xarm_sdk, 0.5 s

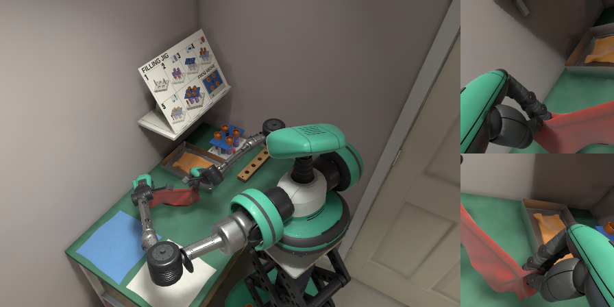R 431 203 158, 14 16 -98, 96 -26 10, 0, tips 14 39 124, 26 48 125, 5 50 126, -10 43 56, -22 42 51. L 528 355 155, 25 -19 -95, -91 30 -30, 0, tips 11 -47 120, 24 -46 124, 5 -60 123, -10 -43 56, -22 -42 51. Base. Camera -395 659 1273, 56 -44 -70, -61 -79 1
right.set_servo_cartesian([430.5, 203.0, 157.5, 174.4, -10.8, 75.9])
right.set_gripper_position(0)
right.move_thumb(13.9, 39.0, 124.1)
right.move_index(26.0, 48.3, 125.1)
right.move_middle(5.2, 50.1, 125.5)
right.move_ring(-9.9, 42.9, 55.8)
right.move_little(-21.9, 41.9, 50.7)
left.set_servo_cartesian([527.9, 355.1, 155.0, -162.5, -5.3, -110.1])
left.set_gripper_position(0)
left.move_thumb(11.1, -46.5, 120.4)
left.move_index(24.2, -46.5, 124.4)
left.move_middle(5.5, -59.7, 122.7)
left.move_ring(-9.7, -42.9, 55.7)
left.move_little(-22.0, -41.6, 50.8)
base.move(0.0, 0.0, 0.0)

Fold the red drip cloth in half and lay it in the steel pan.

right.set_servo_cartesian([430.2, 202.1, 158.0, 174.5, -10.7, 76.1])
right.move_thumb(18.2, 68.6, 109.8)
right.move_index(19.1, 34.4, 118.3)
right.move_middle(4.5, 35.6, 117.3)
right.move_ring(-10.0, 43.2, 55.8)
right.move_little(-21.5, 41.9, 50.6)
left.set_servo_cartesian([529.5, 354.6, 155.2, -162.6, -5.3, -110.1])
left.move_thumb(17.6, -63.1, 112.1)
left.move_index(18.2, -33.2, 117.6)
left.move_middle(5.3, -52.9, 119.7)
left.move_ring(-9.8, -43.2, 55.6)
left.move_little(-21.4, -40.8, 51.3)
base.move(0.0, 0.1, 0.0)
